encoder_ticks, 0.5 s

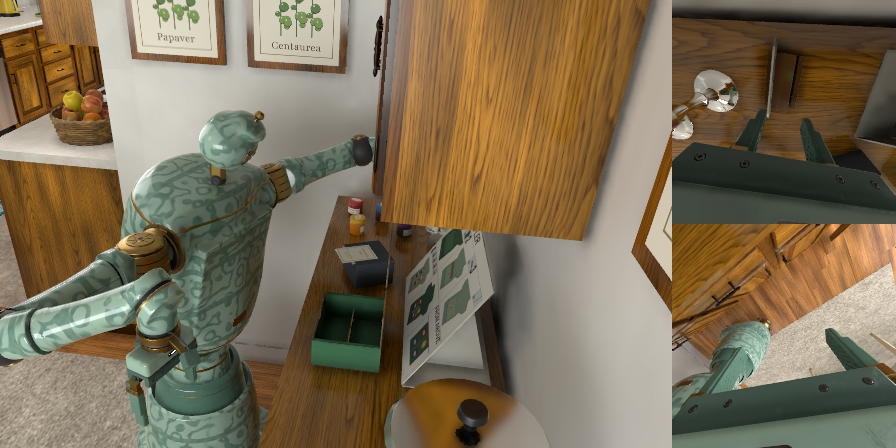R joints 104 95 -66 123 160 -143 87, 358 -444 130, 0 0 -100, 0 -100 0, 110. L joints 123 66 -100 73 138 -124 60, 547 509 109, 0 0 -100, 16 -99 -1, 48. Torso joints 243. Base. Camera 932 -955 859, -40 79 -47, 88 47 4
3228,3130,1293,3447,3870,420,3033,110,3443,2795,905,2880,3623,639,2726,48,243,0,0,2048

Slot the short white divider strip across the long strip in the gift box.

3228,3129,1293,3447,3870,419,3034,110,3423,2778,913,2784,3597,647,2694,51,243,0,0,2048
